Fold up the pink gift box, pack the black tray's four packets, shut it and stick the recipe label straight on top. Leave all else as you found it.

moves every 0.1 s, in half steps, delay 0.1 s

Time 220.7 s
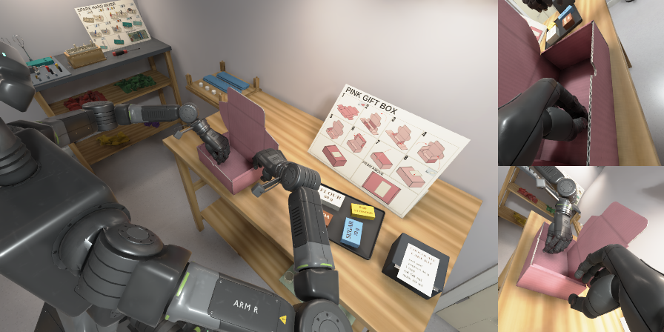C546 R508647386482589541462455581022t515528624i521565625m504565625r488565622l473567610e523624270 L465676427506600497411507545000t513454622i521450625m505451625r487449622l472447609e366625432

R598514530539504517500t500504500i500496500m500495500r500495500l500494500e477564519
R593516558535498515500t500504500i500496500m500495500r500495500l500494500e479580573
R586518575530492514500t500504500i500495500m500495500r500495500l500494500e481574610
R548518584525492512500t500504500i500495500m500495500r500495500l500494500e484556613
R486516587514496505500t500504500i500495500m500495500r500495500l500494500e484534586 Lt505475486i499515492m499507496
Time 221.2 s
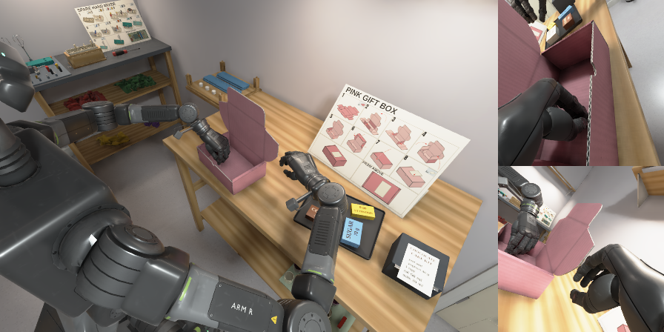C546 R530650397470570565471428563008t515535624i521559625m504557625r488557622l473558610e518641287 L465676427506600497411507545000t513454622i521451625m505451625r487449622l472447609e366625432

R433512555503504500500t500505500i500495500m500495500r500495500e485522516 Lt504483491i500510495m499504498
R409506498497516497500t500505500i500495500m500496500r500496500e489510438 Lt506474485i499516492m500507496
R409504463494528497500t500505500i500496500e495492395 Lt506474484
R416498467496536496500t500504498i500497499m500498499e510464406 Lt506474485
R436498490499532499500t501515494i499491497m500495498e524444444 Lt507474486i498517492m502507497
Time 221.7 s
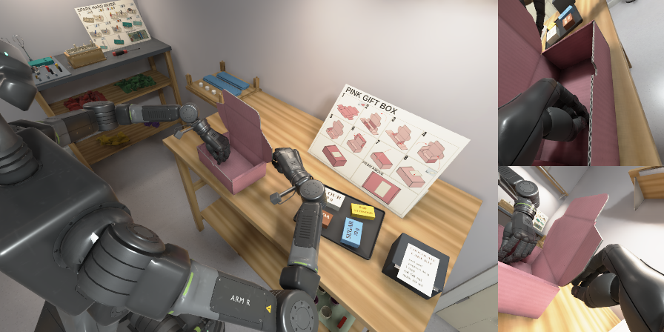C546 R514652401478569569479428566000t515541625i521552626m504551625r488551622l473553610e517640277 L465676427506600497411507545000t512452621i521452624m502451624r487449622l472447609e366625432

R458498502499522501500t502519492i499490496m500495497e529442477
R472494510501512501500t501509497i499495498m500498499e528442499
R472490513501508501500t501502499i500498499m500500501e535432515 Lt505478487i499514493m501506497
R482498508499512501500i500499499m500500501e536420517 Lt504486492i499509496m501504498
R492502506497514500500m500499500 Lt503494496i501504499m501501500
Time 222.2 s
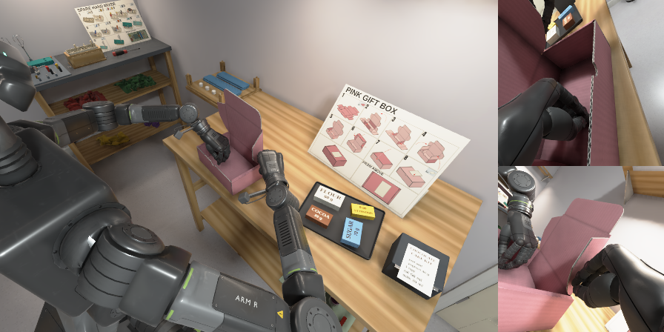C546 R505651402489568572490427568000t514542624i521550625m504550625r488551622l473553610e525624276 L465676427506600497411507545000t511452621i519452624m502451624r487449622l472447609e366625432

R495504506496514499500t501503499i500499500 Lt502502500i503499501m501499501
R485500516497520500500 Lt500505501i501497501m500498502
R480500528497532500500 Lt500503500m499498502
R476500538496538499500 Lt501500500i501497501
R478502542496542499500 Lt503487495i500504498m500502500
